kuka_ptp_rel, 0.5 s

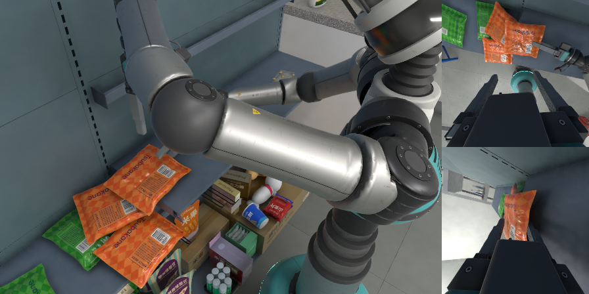R joints 34 36 -46 82 -76 38 -169, 512 -29 116, 41 83 -39, 7 -45 -89, 48. L joints 114 24 -98 77 111 -97 53, 456 76 351, 0 0 -100, 0 -100 0, 80. Torso joints 172. Camera 125 575 799, 25 -69 -68, -94 -35 1

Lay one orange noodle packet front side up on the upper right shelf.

R: PTP_REL {A1 0.06, A2 -0.07, A3 -0.12, A4 0.06, A5 -0.16, A6 -0.11, A7 0.23}
R: GRIP(40.0)
